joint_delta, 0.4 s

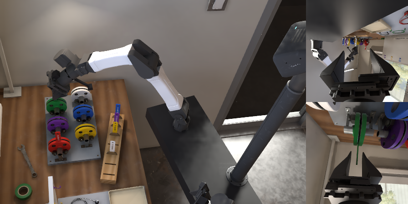R joints -37 38 84 15 72 -19, 526 -605 145, 70 -15 -69, 20 98 -1, 32. L joints 54 -23 168 -29 80 7, 210 35 151, 38 -82 -43, 85 49 -18, 75. Camera 686 418 1384, -34 -53 -77, -91 40 13

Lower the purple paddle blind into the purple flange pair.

R500396627489525526500
